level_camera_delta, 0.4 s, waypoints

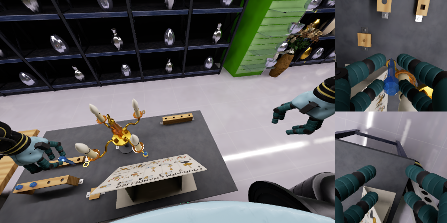R 423 338 224, 0 100 0, 44 0 -90, 33, tips 18 -25 131, 19 24 131, -19 24 131, -19 -24 131. L -433 453 137, 1 100 2, -26 -1 97, 11, tips 18 14 131, 19 -14 131, -19 -16 132, -19 17 132. Base. Head -10 50. Camera 738, 0 77 64, 100 0 0

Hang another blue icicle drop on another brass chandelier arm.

R500500500500500500501t500500500i500501500m500500500r500500500 L532495506500480499501t500500500i500500500m500509496r500490496 B500500500
